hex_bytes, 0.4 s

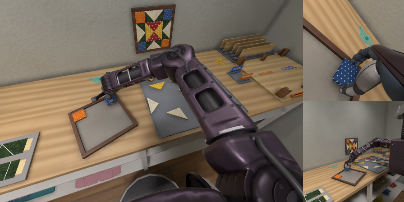R -221 488 404, 0 100 1, -58 -1 81, 51, tips 13 7 105, 20 70 105, 6 70 105, -8 34 51, -18 34 46. Base. Head -17 52. Camera 515, 0 78 62, 100 0 0

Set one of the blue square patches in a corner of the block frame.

7F580A7F58008008005747FB7A380080382F801802836804800800800800800800800800800800800
